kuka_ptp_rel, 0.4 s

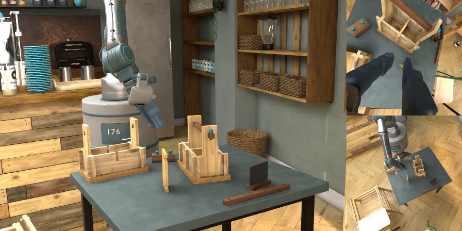R joints -6 37 104 40 48 39, 556 169 199, -7 47 -88, 89 42 15, 26. Torso joints 259. Base. Camera 1854 153 481, -98 5 -19, 6 100 -3

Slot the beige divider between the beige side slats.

PTP_REL {A1 -4.49, A2 -3.53, A3 5.36, A4 -15.26, A5 -12.00, A6 2.00}
